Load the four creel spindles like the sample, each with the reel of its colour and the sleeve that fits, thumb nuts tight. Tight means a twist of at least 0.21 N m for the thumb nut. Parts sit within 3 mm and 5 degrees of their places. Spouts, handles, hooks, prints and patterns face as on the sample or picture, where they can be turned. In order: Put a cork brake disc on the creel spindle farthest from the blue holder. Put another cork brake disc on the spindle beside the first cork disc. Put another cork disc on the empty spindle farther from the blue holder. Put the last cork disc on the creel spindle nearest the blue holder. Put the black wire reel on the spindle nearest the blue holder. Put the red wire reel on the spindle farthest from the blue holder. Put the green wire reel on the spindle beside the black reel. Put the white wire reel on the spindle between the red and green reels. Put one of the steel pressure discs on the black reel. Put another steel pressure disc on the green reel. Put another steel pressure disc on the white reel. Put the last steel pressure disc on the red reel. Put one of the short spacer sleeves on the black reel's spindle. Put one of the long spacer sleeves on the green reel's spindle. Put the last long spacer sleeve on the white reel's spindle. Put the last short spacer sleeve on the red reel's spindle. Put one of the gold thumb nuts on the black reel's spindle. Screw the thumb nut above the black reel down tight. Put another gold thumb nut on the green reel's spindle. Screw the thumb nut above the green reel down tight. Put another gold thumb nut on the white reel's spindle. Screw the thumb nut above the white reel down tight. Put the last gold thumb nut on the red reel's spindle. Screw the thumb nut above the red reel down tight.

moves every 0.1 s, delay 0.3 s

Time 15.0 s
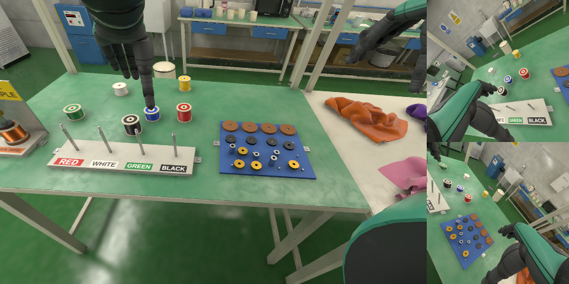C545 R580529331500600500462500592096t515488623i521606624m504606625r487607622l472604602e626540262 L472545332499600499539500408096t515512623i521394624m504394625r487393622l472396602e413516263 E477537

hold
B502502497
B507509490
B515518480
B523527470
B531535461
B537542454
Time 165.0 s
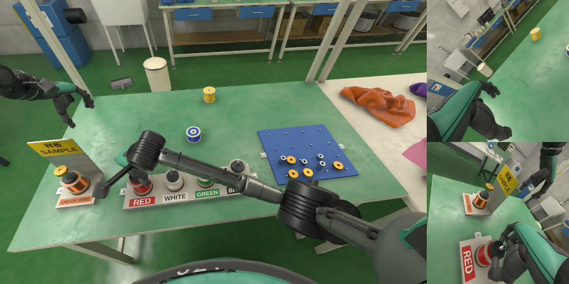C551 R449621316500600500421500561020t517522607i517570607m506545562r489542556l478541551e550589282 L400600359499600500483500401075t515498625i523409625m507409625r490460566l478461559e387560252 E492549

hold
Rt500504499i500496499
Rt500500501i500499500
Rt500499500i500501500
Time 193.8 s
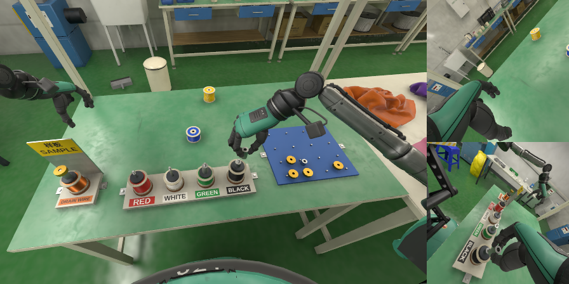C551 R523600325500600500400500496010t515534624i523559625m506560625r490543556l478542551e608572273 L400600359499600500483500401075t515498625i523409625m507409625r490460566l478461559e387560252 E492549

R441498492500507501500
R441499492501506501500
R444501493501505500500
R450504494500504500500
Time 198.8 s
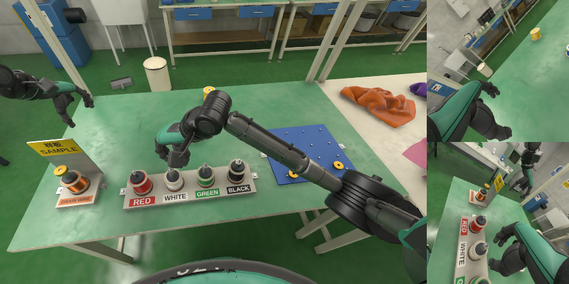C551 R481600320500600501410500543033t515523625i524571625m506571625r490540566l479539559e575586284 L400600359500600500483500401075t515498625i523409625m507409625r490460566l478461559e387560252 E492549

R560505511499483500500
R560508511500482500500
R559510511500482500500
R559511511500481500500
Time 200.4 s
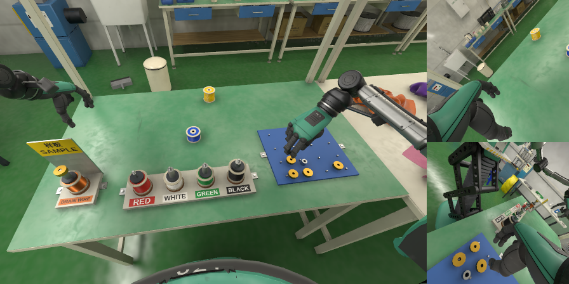C551 R575617337499600500415499448033t515523625i524571625m506571625r490540566l479539559e612566273 L400600359499600500483500401075t515498625i523409625m507409625r490460566l478461559e387560252 E492549

R505530501501496498500
R501521500501498499500
R500512499
R500505500
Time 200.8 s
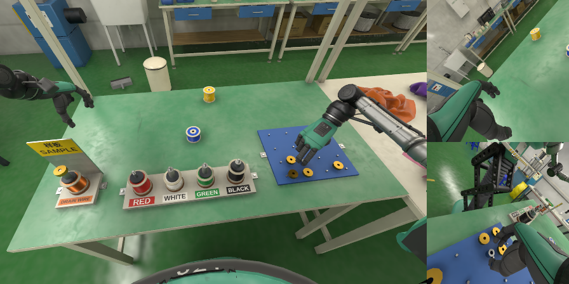C551 R584631339499600500421499439033t515523625i524571625m506571625r490540566l479539559e608569277 L400600359499600500483500401075t515498625i523409625m507409625r490460566l478461559e387560252 E492549

hold
hold
hold
hold
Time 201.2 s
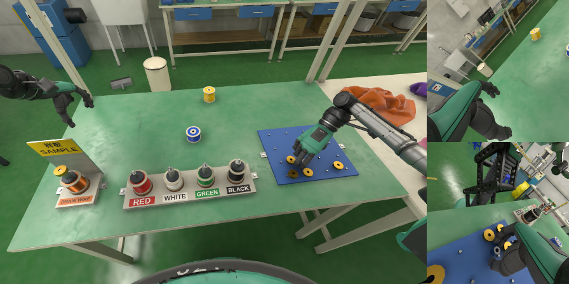C551 R584634339500600500421500439033t515523625i524571625m506571625r490540566l479539559e607570277 L400600359499600500483500401075t515498625i523409625m507409625r490460566l478461559e387560252 E492549

Rt500504500i500497500m500497500
Rt500506500i500495500m500495500
Rt500506500i500495500m500495500
Rt500506500i500495500m500495500
Rt500505500i500495500m500495500
Rt500505500i500495500m500495500
Rt500505500i500494500m500495500
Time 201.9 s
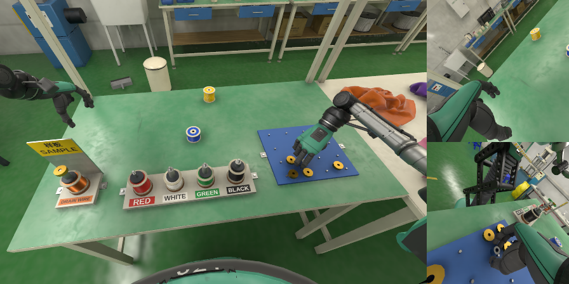C551 R584634339500600500421500439024t515528625i524567625m506566625r490540566l479539559e607570277 L400600359499600500483500401075t515498625i523409625m507409625r490460566l478461559e387560252 E492549

Rt500505500i500494500m500495500
Rt500501500i500499500m500497500
Rt501506498i499498499m500498499
Rt501511496i499496498m500497498r500500498l500501498
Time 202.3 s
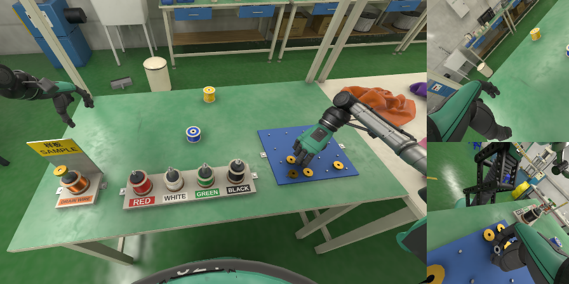C551 R584634339500600500421500439013t515533625i524561626m506561626r490540566l479539559e607570277 L400600359499600500483500401075t515498625i523409625m507409625r490460566l478461559e387560252 E492549

Rt502514495i499494498m500495497r500500497l501500497
R500498500
R499490500r500500497l501500497
R498478500500501500500t501511497r500500497
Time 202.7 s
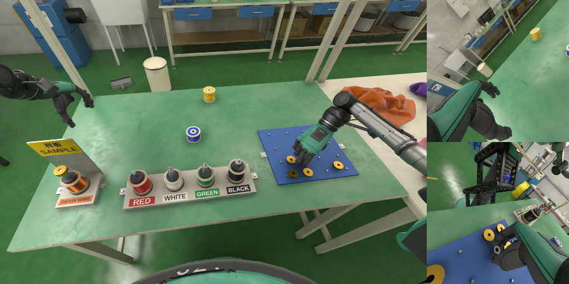C551 R584634339500600500421500439010t515535625i524560626m506560626r490540565l479539558e607569277 L400600359499600500483500401075t515498625i523409625m507409625r490460566l478461559e387560252 E492549

R492464498500503500500i498493498l500500498
R483455496500505500500r500500497l500500498
R468456494500507500500
R455464492499508500500i499494498r500501497l500501498
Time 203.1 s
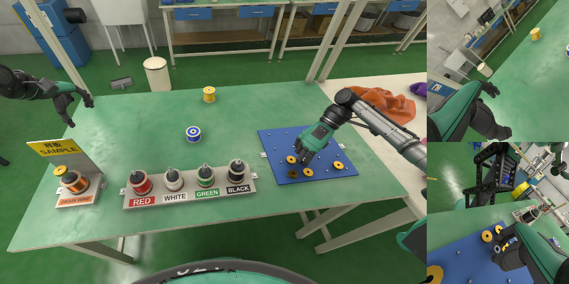C551 R584630339500600500421500439010t515535624i524560626m506560625r490540562l479539555e608569276 L400600359499600500483500401075t515498625i523409625m507409625r490460566l478461559e387560252 E492549

R447473490499508500500
R444479490500509500500e497503501
R442483490500510501500r500501498l500501499
R441486490500510501500
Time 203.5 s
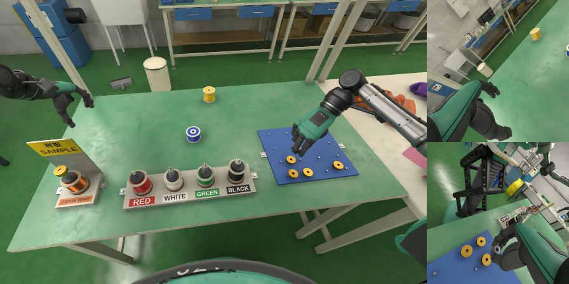C551 R572614337500600500416501446010t515535624i524560626m506560625r490540559l479540553e611566274 L400600359499600500483500401075t515498625i523409625m507409625r490460566l478461559e387560252 E492549

R441488490499510501500
R441489490500510500500r499502499l500501499
R441490490500511500500
R441491489500511501500
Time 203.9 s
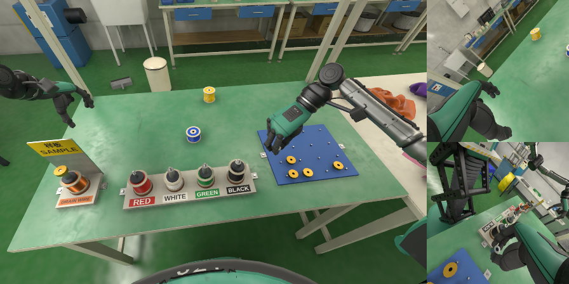C551 R549607333500600500409501457010t515535624i524560626m506560625r490541557l479541552e609569275 L400600359499600500483500401075t515498625i523409625m507409625r490460566l478461559e387560252 E492549

R441492489500511501500
R440493489500511501500
R440493490500511500500
R441494489500511500500
